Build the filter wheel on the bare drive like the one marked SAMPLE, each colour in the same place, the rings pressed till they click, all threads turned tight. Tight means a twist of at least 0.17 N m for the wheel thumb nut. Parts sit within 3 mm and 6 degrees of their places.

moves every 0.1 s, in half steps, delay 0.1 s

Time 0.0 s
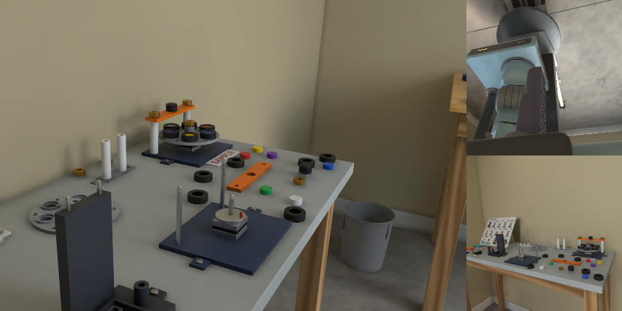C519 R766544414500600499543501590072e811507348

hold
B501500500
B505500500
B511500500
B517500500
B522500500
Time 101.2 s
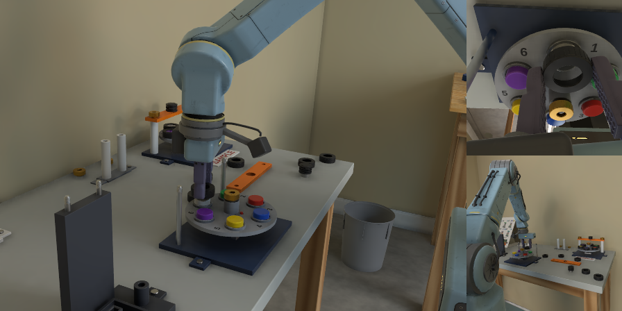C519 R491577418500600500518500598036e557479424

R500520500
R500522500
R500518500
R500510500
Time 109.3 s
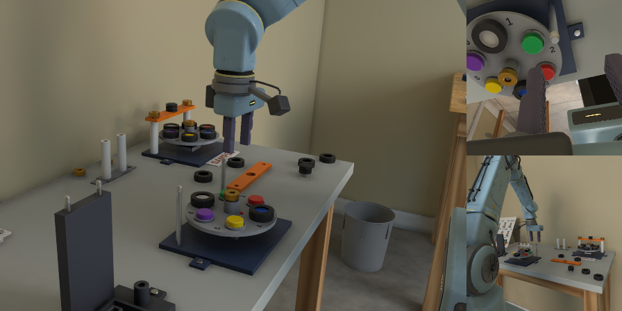C519 R499564441500600500555500584047e567471433

R455534615500524500500
R458548607500522500500
R465564590502518500500
R471576573502514500500
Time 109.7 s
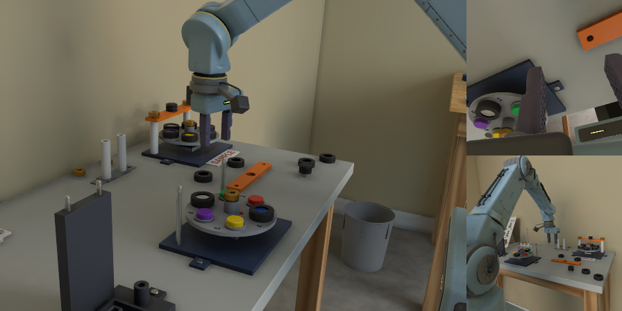C519 R488574467500600500569500572047e555484444

R482572542500510502500
R491556517
R499530504
R500512500
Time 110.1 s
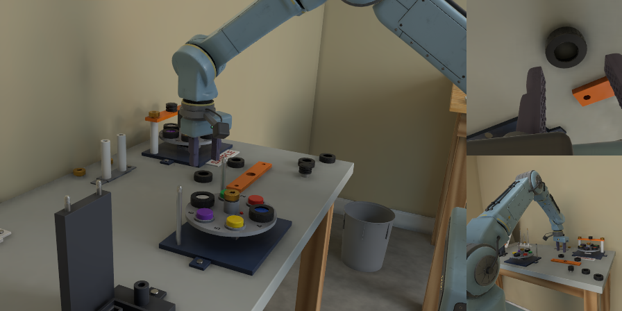C519 R486586473500600500573500569047e550492449

hold
hold
R500516498
R501532496
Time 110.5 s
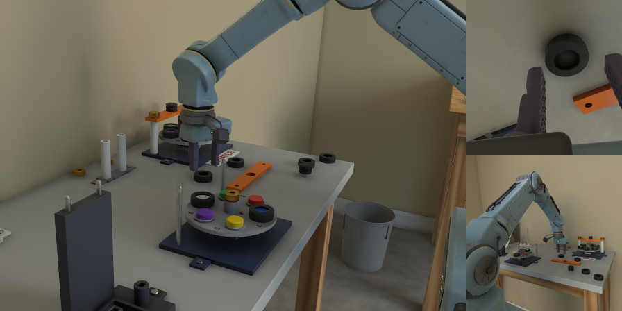C519 R486588473500600500572500569047e549493449

R500528498
R500512500500500500484
R502504500
R502502500
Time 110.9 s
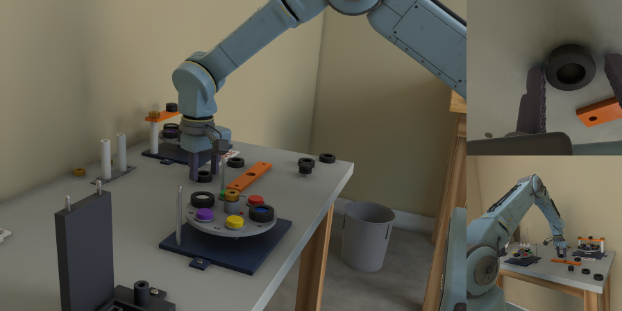C519 R486592473500600500572500569045e548494449

hold
hold
hold
hold
